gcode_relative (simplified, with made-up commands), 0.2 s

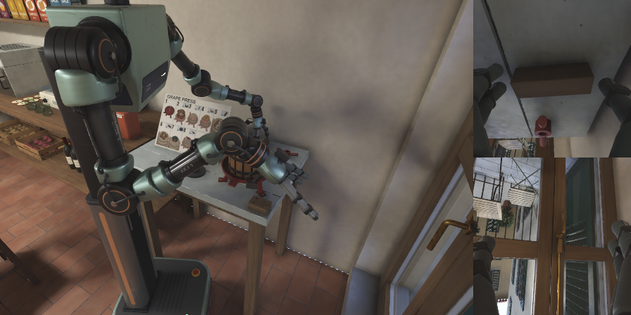R 555 -262 325, 78 -5 -62, 0 100 -8, 126, tips 0 -75 146, 12 74 147, -12 74 147. L 492 539 37, 24 -11 -96, 49 87 3, 107, tips 0 63 145, 12 -62 147, -12 -61 147. Base. Camera 405 -754 730, -4 85 -53, 100 6 2

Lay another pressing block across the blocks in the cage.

T2 G91 G1 X0.0 Y0.5 Z-6.9
